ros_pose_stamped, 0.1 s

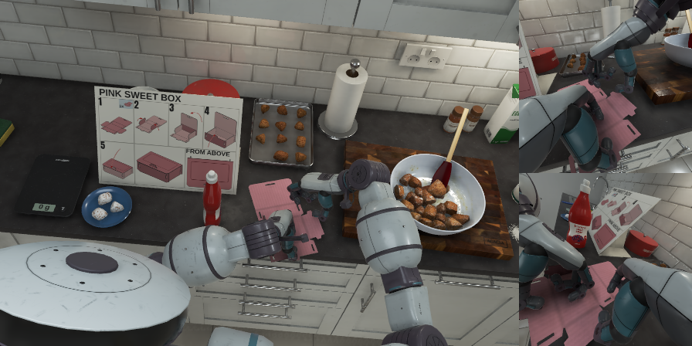R 695 -273 943, -15 10 -98, 46 89 2, 25, tips 24 26 134, 25 90 135, 8 54 93. L 594 -255 912, 3 -41 -91, -97 -22 6, 25, tips 24 -26 134, 25 -88 134, 8 -54 93. Camera -104 -209 2121, 60 7 -79, 20 -98 7
right_pose: {position: {x: 0.6947, y: -0.2735, z: 0.9434}, orientation: {x: -0.233, y: -0.968, z: -0.031, w: 0.086}}
right_gripper: {position: 0.0252}
right_thumb: {thumb_x: 0.0243, thumb_y: 0.0265, thumb_z: 0.1336}
right_index: {index_x: 0.0247, index_y: 0.0898, index_z: 0.1351}
right_middle: {middle_x: 0.0084, middle_y: 0.0544, middle_z: 0.0927}
left_pose: {position: {x: 0.5937, y: -0.2547, z: 0.9120}, orientation: {x: 0.766, y: -0.607, z: 0.144, w: 0.153}}
left_gripper: {position: 0.0246}
left_thumb: {thumb_x: 0.0240, thumb_y: -0.0263, thumb_z: 0.1337}
left_index: {index_x: 0.0250, index_y: -0.0885, index_z: 0.1344}
left_middle: {middle_x: 0.0085, middle_y: -0.0543, middle_z: 0.0929}

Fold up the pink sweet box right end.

right_pose: {position: {x: 0.7009, y: -0.2832, z: 0.9432}, orientation: {x: -0.188, y: -0.980, z: -0.040, w: 0.046}}
right_gripper: {position: 0.0254}
right_thumb: {thumb_x: 0.0241, thumb_y: 0.0265, thumb_z: 0.1337}
right_index: {index_x: 0.0245, index_y: 0.0896, index_z: 0.1350}
right_middle: {middle_x: 0.0091, middle_y: 0.0544, middle_z: 0.0929}
left_pose: {position: {x: 0.5932, y: -0.2547, z: 0.9050}, orientation: {x: 0.768, y: -0.605, z: 0.138, w: 0.158}}
left_gripper: {position: 0.0265}
left_thumb: {thumb_x: 0.0239, thumb_y: -0.0259, thumb_z: 0.1344}
left_index: {index_x: 0.0230, index_y: -0.0927, index_z: 0.1374}
left_middle: {middle_x: 0.0085, middle_y: -0.0539, middle_z: 0.0935}
